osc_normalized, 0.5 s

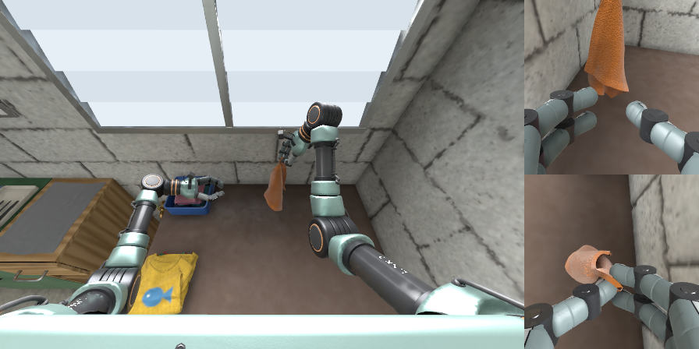R 608 -81 378, 20 37 -91, 98 -3 20, 0, tips 0 -4 141, 12 6 144, -12 6 144. L 543 173 271, 20 -92 -34, -98 -21 0, 24, tips 0 21 146, 12 -20 146, -12 -20 147. Base. Head 0 50. Camera 132 1 858, 64 0 -77, 0 -100 0

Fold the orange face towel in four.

[0.000, 0.000, 0.000, 0.000, 0.000, 0.000, 1.00, 0.000, 0.000, 0.000, 0.000, 0.000, 0.000, 0.000, 0.000, 0.000, 0.000, 0.000, 0.000, 0.000, 0.000, 0.000, 0.62, 0.000, 0.000, 0.000, 0.000, 0.000, 0.000, 0.000, 0.000, 0.000, 0.000, 0.000, 0.000, 0.000, 0.000]
